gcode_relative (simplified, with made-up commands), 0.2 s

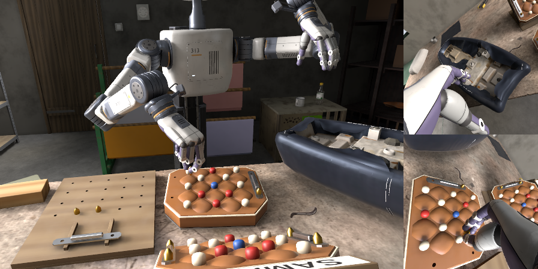R 643 -266 101, 0 0 -100, 83 56 0, 4, tips 14 37 125, 24 54 126, 6 56 125, -10 41 60, -21 40 54. L 541 188 311, 0 0 -100, -100 0 0, 96, tips 15 12 123, 21 -106 124, 4 -106 125, -13 -107 122, -28 -104 102. Base. Camera 1253 -477 436, -86 35 -36, 38 92 -2

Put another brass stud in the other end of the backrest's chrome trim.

T1 G91 G1 X3.0 Y45.2 Z-0.4 A0.3 B-0.2 C4.9 S0.0
T1 M100 (ring) 0.2 0.8 -0.9
T1 M100 (little) -0.5 1.0 -0.8
